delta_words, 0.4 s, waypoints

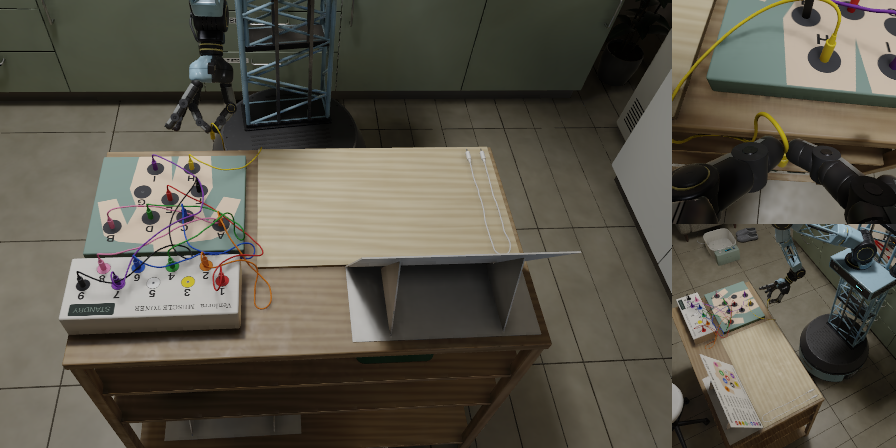R -263 1124 1162, 2 72 -70, -99 -6 -9, 1, tips 0 -13 176, 30 105 172, 0 11 178, -30 95 176. Base. Camera 1970, 5 80 60, 100 -6 0

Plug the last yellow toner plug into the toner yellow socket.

R right 1 up 85 near 45 tipaway 0 close 1t500508496i500503498m500487495r500500500 B500500500
